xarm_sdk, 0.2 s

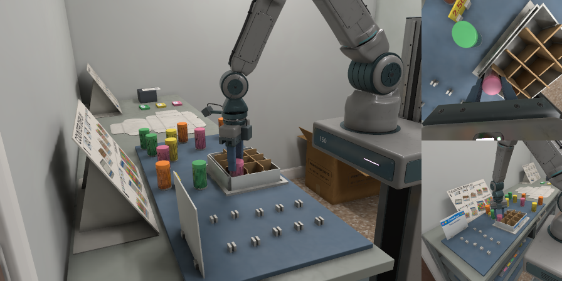R 472 -55 88, 0 0 -100, -72 -69 0, 40. Camera 827 777 467, -31 -90 -32, -94 34 -5
arm.set_servo_cartesian([472.2, -55.0, 88.1, -179.8, 0.1, -46.4])
arm.set_gripper_position(312)

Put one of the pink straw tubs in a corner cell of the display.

arm.set_servo_cartesian([472.3, -54.8, 87.0, -179.8, 0.1, -46.4])
arm.set_gripper_position(467)
